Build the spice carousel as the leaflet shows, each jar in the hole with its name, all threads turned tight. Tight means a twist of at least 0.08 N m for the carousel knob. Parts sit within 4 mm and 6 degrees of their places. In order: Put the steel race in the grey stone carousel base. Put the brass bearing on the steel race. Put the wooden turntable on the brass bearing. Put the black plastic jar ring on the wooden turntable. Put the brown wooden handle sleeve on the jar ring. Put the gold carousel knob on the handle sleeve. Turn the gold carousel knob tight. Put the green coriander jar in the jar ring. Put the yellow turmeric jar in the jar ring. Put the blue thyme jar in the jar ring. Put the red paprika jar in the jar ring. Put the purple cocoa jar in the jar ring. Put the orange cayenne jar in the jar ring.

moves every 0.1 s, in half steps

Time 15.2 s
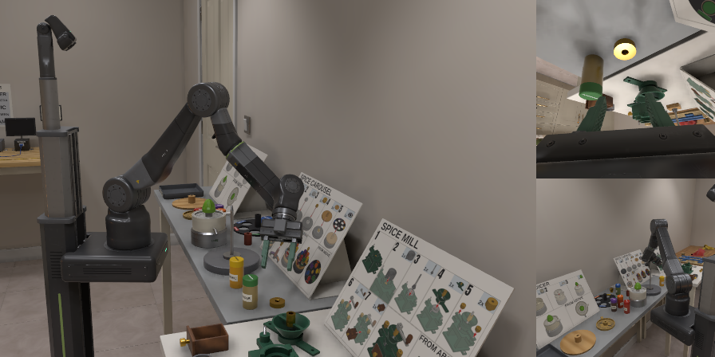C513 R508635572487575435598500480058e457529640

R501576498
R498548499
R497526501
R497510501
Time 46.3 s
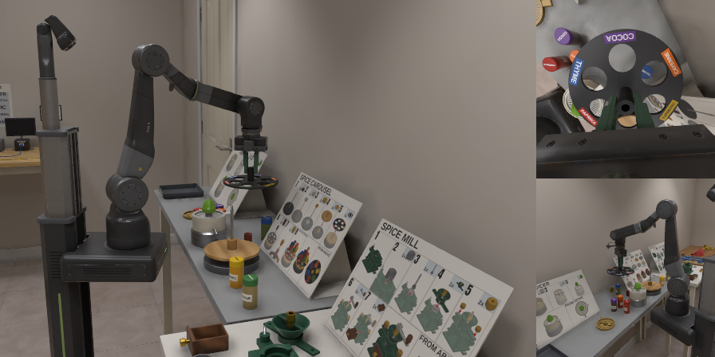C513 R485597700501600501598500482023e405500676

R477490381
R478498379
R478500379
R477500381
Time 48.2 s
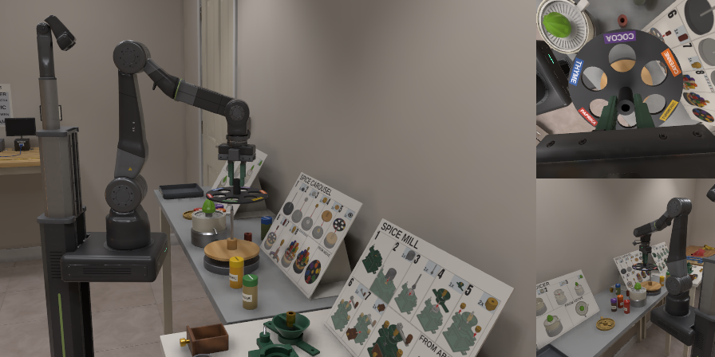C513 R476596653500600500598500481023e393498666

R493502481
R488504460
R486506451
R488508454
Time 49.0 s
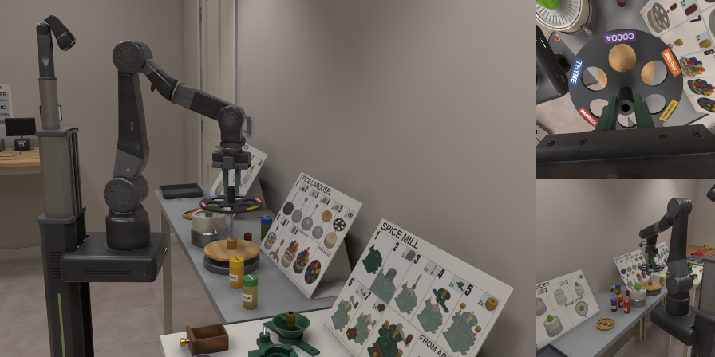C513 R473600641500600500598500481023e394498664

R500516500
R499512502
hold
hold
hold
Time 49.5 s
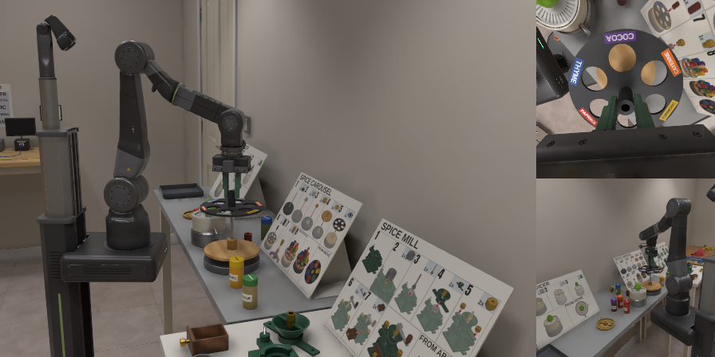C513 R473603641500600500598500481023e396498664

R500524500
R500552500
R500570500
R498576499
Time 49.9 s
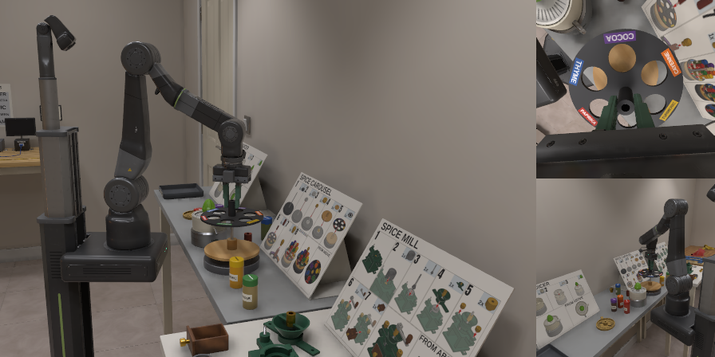C513 R473613641500600500598500481023e402499664

R497574501
R497566501
R500546500
R498524499
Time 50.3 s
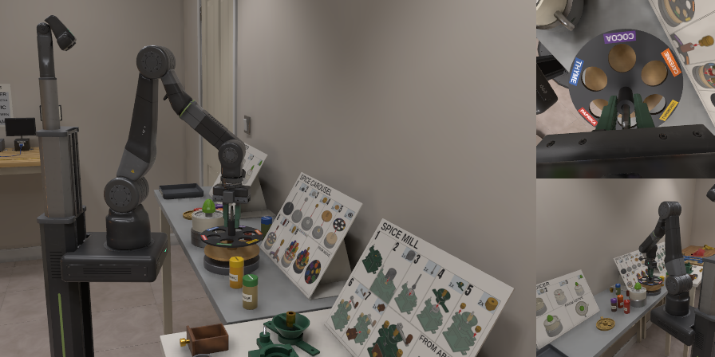C513 R473628641500600500598500481023e413502663

R497508501
hold
hold
R498502499500500500517
hold
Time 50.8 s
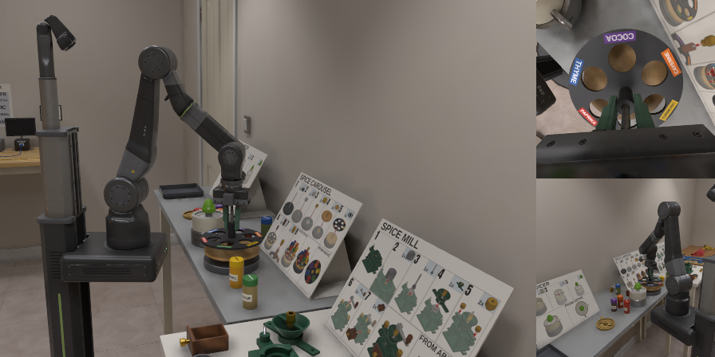C513 R473629641500600500598500481023e414502663

hold
hold
hold
R499498502
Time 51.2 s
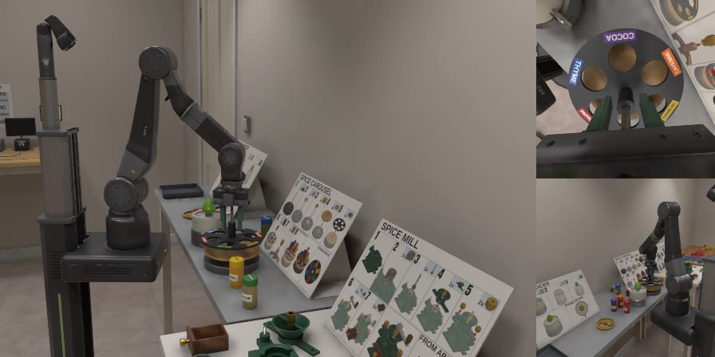C513 R473629641500600500598500481040e414502663

hold
hold
hold
R500480500
R501462504
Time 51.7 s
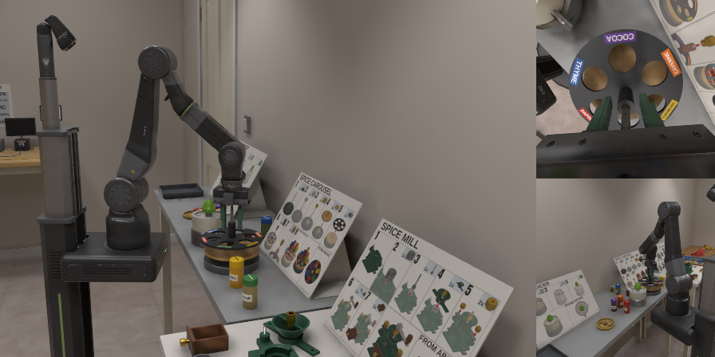C513 R473627641500600500598500481040e413502663

R501462521
R507474542500500500504
R515488570
R519496590
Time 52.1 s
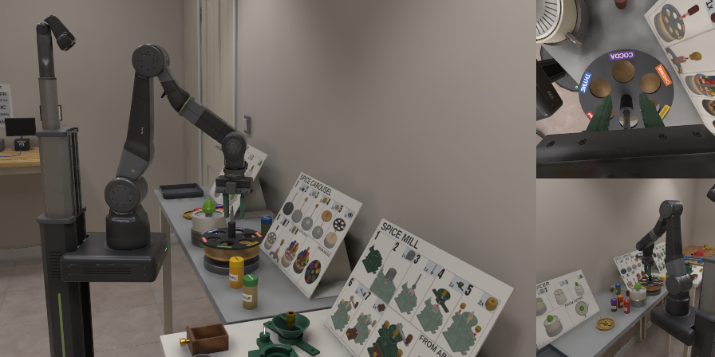C513 R475621651500600500598500481040e408500666

R521500593
R520506588502500501500
R519524586
R517548583
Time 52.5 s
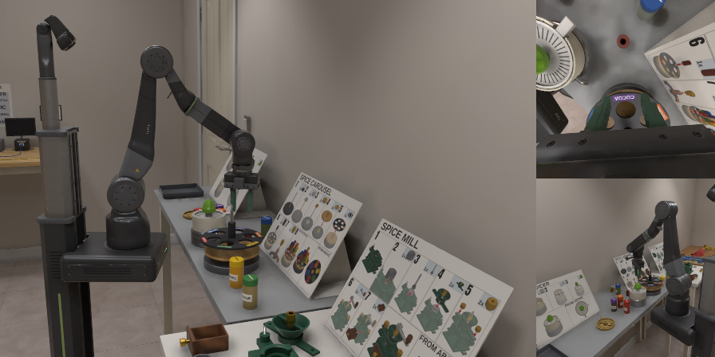C513 R480624670500600500598500481044e413502672

R517566577
R516574568
R511568552
R507554536
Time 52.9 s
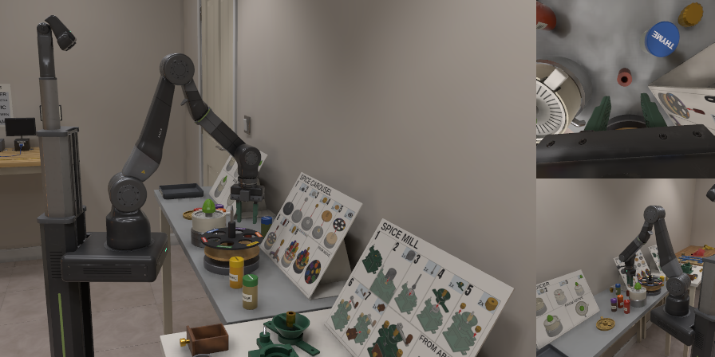C513 R483637684500600500598500481044e426507681

R503536522
R502520513
hold
hold
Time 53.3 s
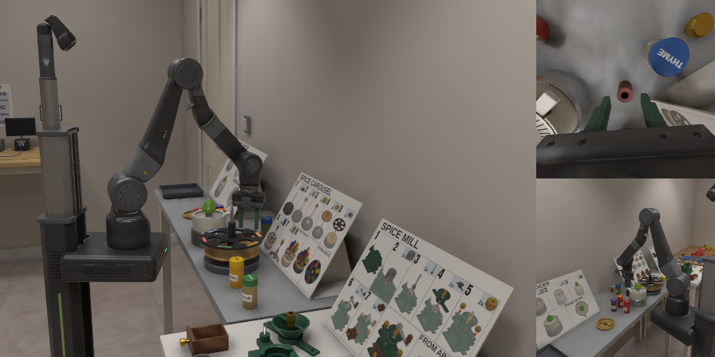C513 R484644689500600500598500481044e431510684

hold
R498500499
R498502499500498500500
R496516499
R496532499
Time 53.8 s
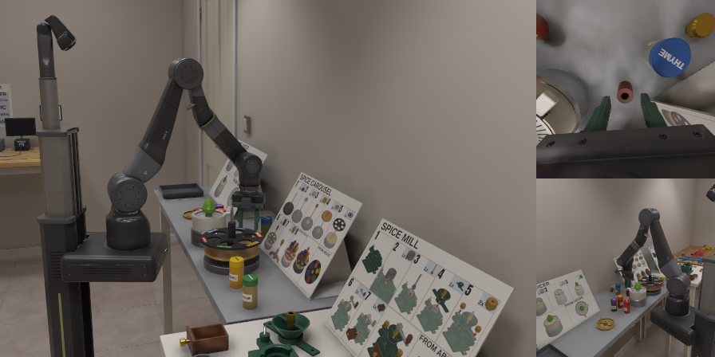C513 R484646689500600500598500482044e432511685

R496540499
R498536499
R498526499
R499514497
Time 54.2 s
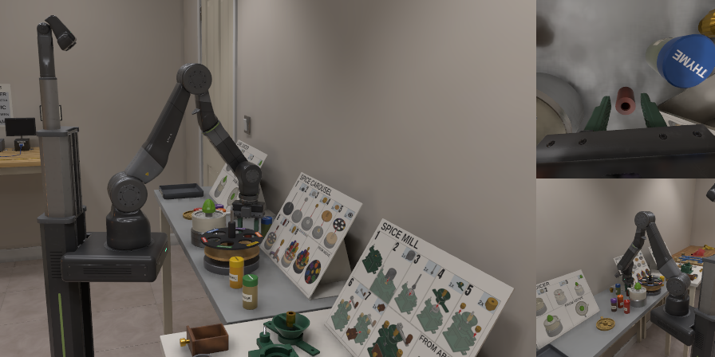C513 R484653689500600500598500482044e438515687

hold
R498500499
R498500499500500500460
R498498499500500500460
R498498499501500498460
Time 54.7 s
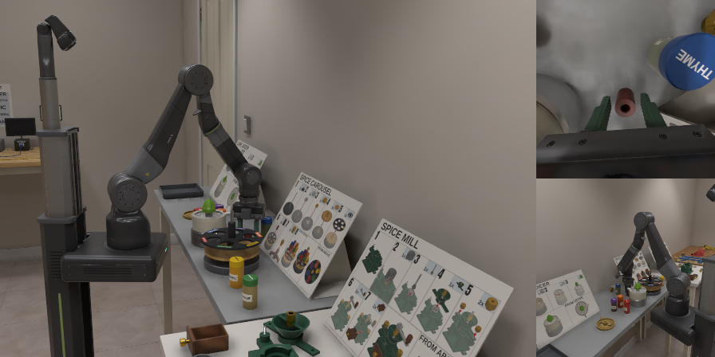C513 R484654689500600500598500482044e439515688

R498498499501500498465
hold
hold
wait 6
R497498497
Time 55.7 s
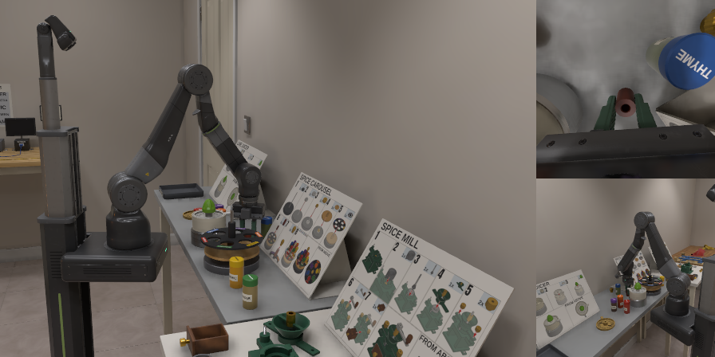C513 R484654689500600500598500482027e439515688

hold
hold
hold
R498476499
R497448495
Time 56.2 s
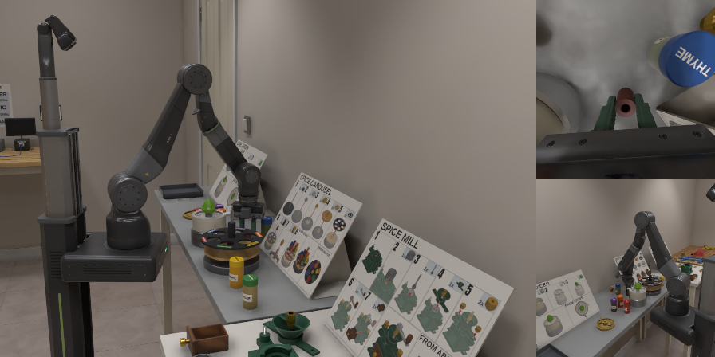C513 R484652689500600500598500482027e437514687

R494424486
R494410479
R494400473
R491392468
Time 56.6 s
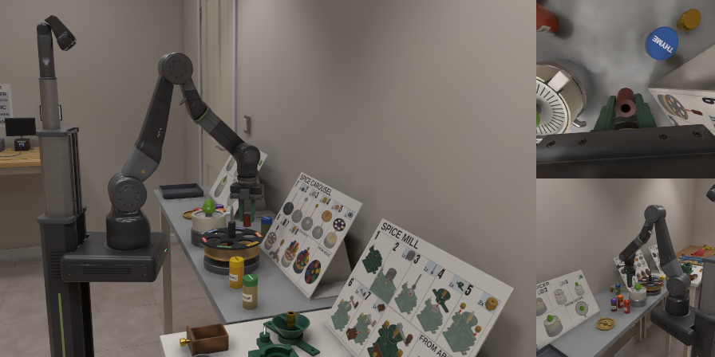C513 R483633684501600501598499482027e421505679

R491390463
R490392459
R490398453
R487408448
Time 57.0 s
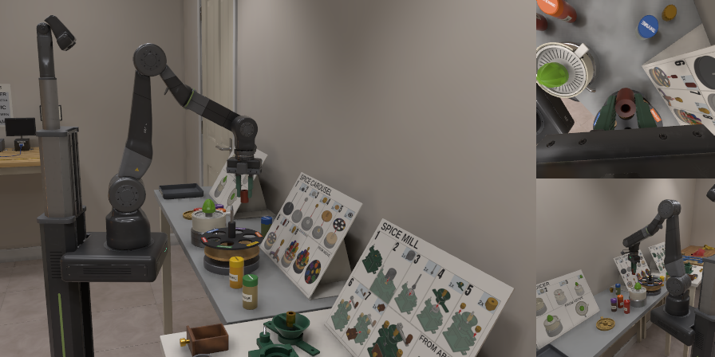C513 R481609675501600501598499482027e403500670

R487436443
R488466439
R485488428
R483496415497500501500
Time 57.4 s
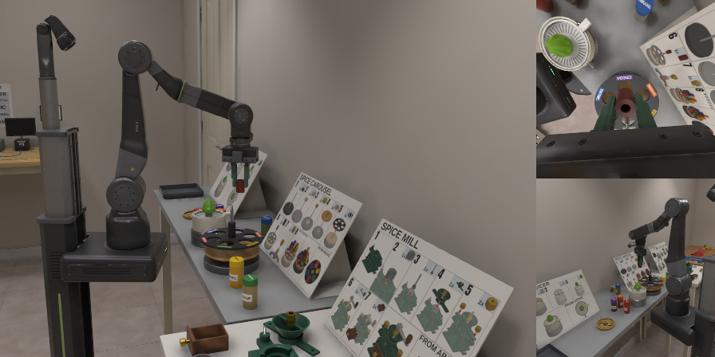C513 R478600664501600501598500482027e396498667

R483500417
R484500432
R488500454
R493500475
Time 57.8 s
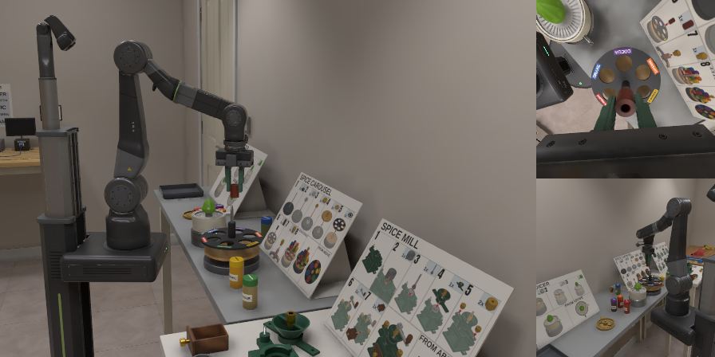C513 R474600646500600500598500482027e395498665

R497500489
hold
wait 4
R499500502
hold
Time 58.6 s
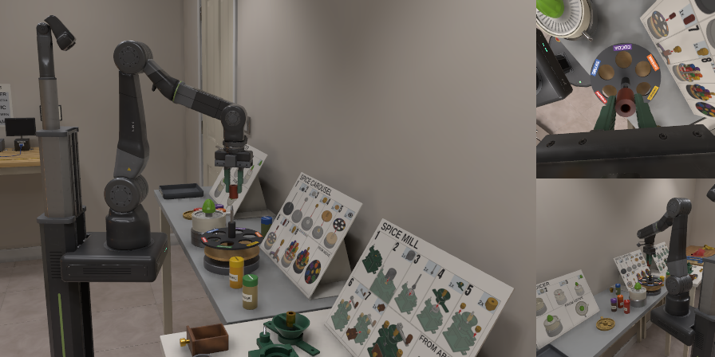C513 R474600645500600500598500482027e395498665

hold
R500500500
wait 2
R495506490
R492512479
R494514479
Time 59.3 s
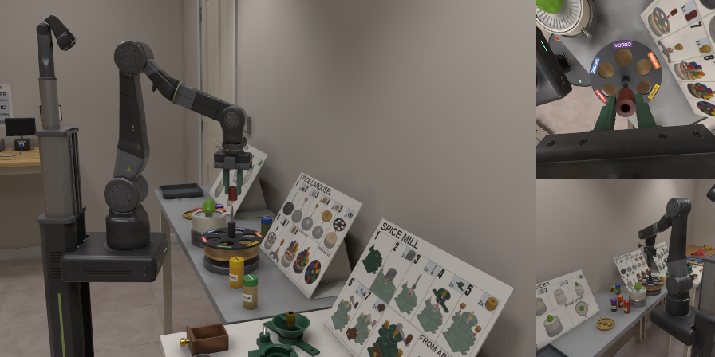C513 R474601644500600500598500482027e395498664

R497516489
R497516497
R498516499
R500514500
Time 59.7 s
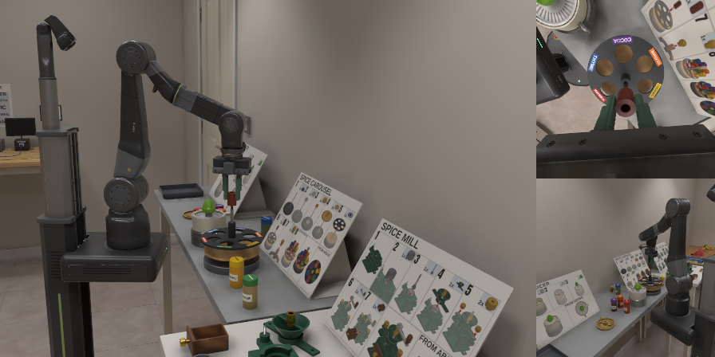C513 R473605641500600500598500482027e397498664

R500512500
hold
hold
hold
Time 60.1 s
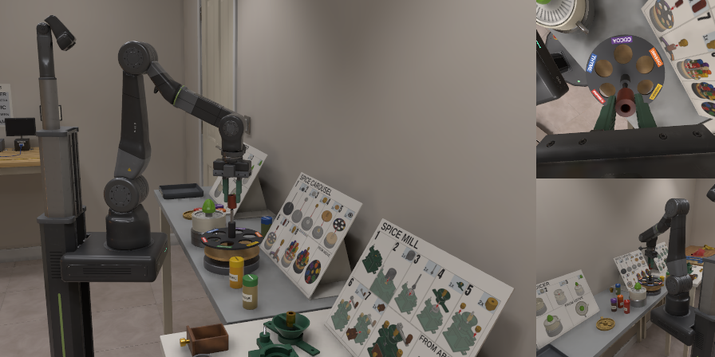C513 R473607641500600500598500482027e398499664

R497520501
R497540501502500501500
R497548501
R498544499
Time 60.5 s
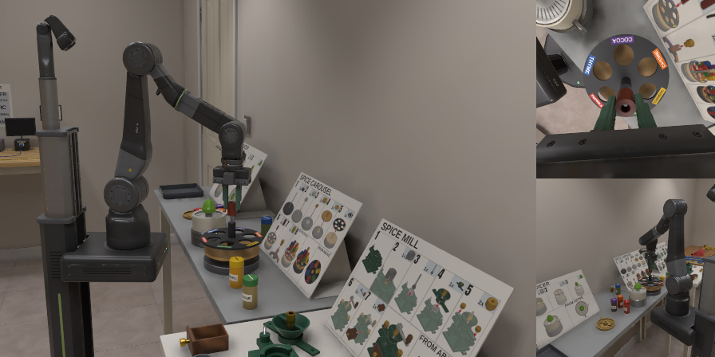C513 R473614641499600501598501482027e403499663

R498532499
R497518501
R497508501
hold
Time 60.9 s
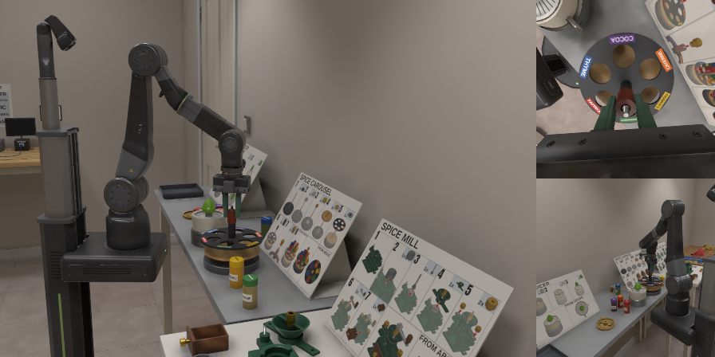C513 R473619641500600500598500482027e406500663

hold
R498500499500500500515
hold
hold
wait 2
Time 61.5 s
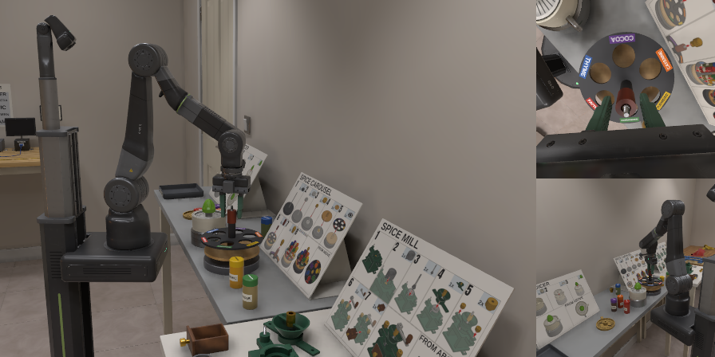C513 R473619641500600500598500482042e406500663

R499498502
hold
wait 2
R498476499
R494448498
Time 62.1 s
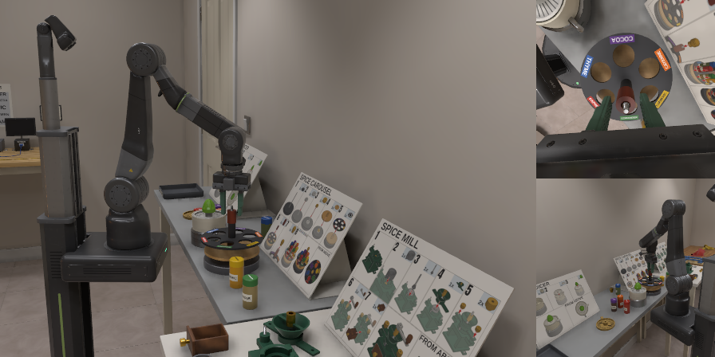C513 R473615641500600500598500482042e405500663

R483428494
R471418491
R459406489
R453396489
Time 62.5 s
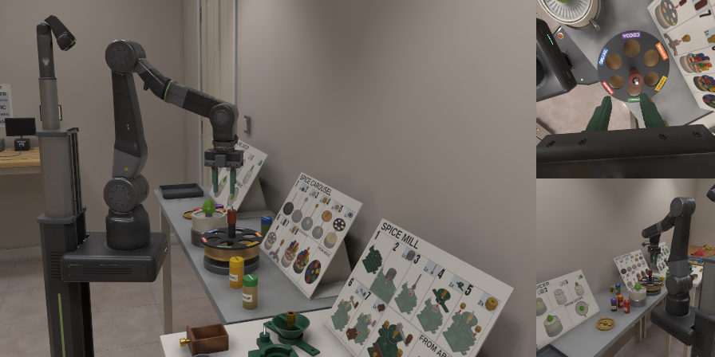C513 R466596639500600500598500482042e389498665

R451392490500502500500
R454390493
R460390502500502500500
R465388510500504500505
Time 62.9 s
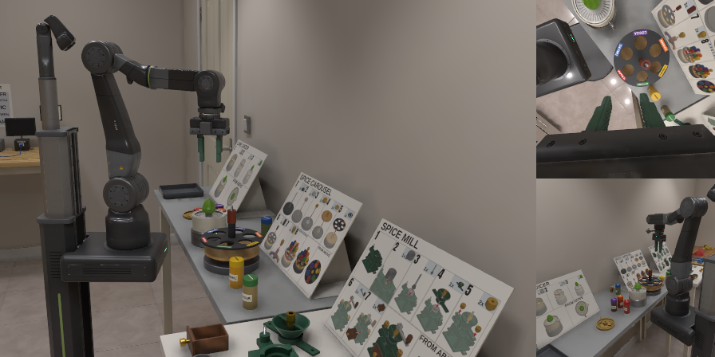C513 R456571639501600500598499480042e370499667

R474388521499504502500
R485392535501506503500
R505408556501508503500
R524426575499510502500
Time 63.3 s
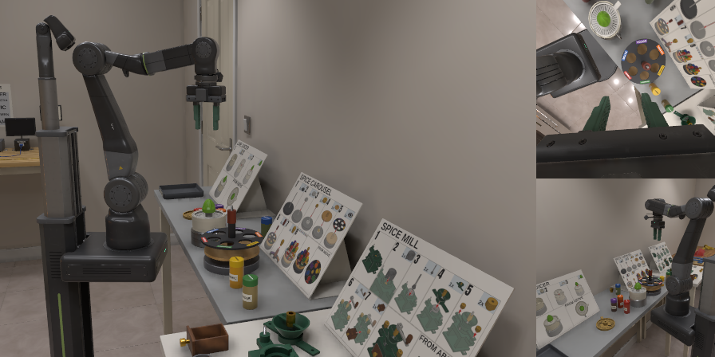C513 R454549648501600500597499475047e363500666

R545454590500512500500
R559478597502512501500
R567504597502510501500
R570526594502510501500
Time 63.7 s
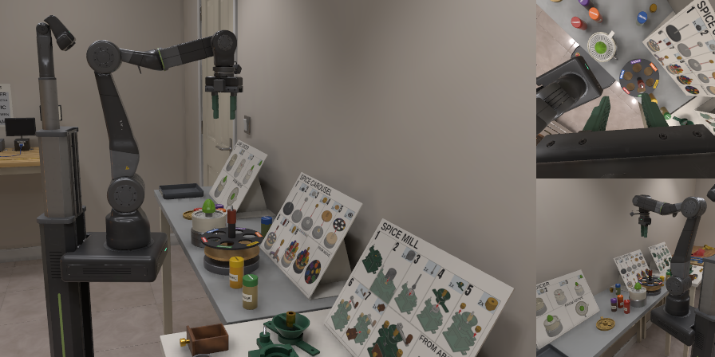C513 R467546669501600500594499467047e373498663

R570548588502510501500
R569566579502508501500
R565580567502506501500
R561588558501506498500
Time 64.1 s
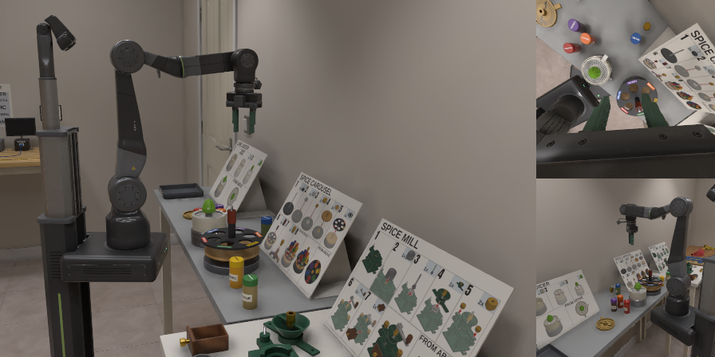C513 R481560684500600500592500461047e389498667

R557596552501504498500
R554600547502504501500
R552604540
R550608535501502498500
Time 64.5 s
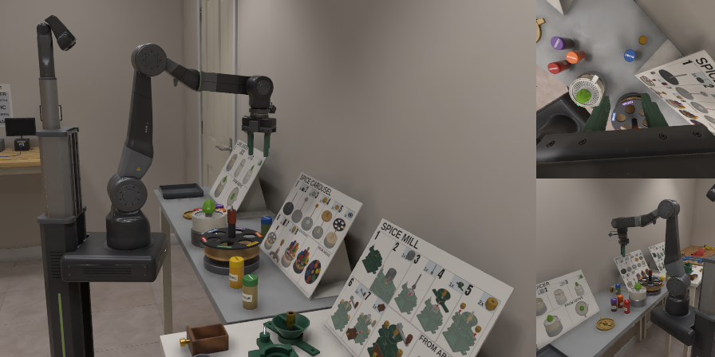C513 R492579693499600500591501459047e404500673

R546608532501502498500
R545608529501502498500
R544610527501502498500
R543612524
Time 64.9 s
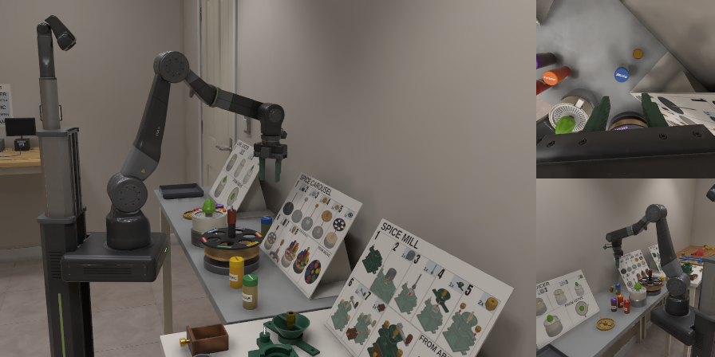C513 R504606700500600500591500458047e420505681

R541614522
R539614521
R538614519501502498500
R535610515
